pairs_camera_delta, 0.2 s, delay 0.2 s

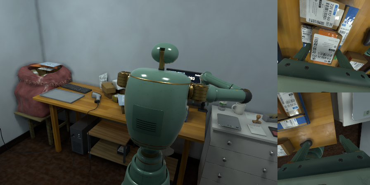R 485 79 1393, -6 93 37, 93 19 -31, 95. L 333 62 1614, -18 90 40, -36 32 -88, 80. Base. Camera 786, 6 -93 -37

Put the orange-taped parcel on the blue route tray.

R: position x=+0 y=+0 z=+0 | L: position x=-12 y=+27 z=+14 rotation rx=-2.1 ry=+2.1 rz=-5.6 grip=-15
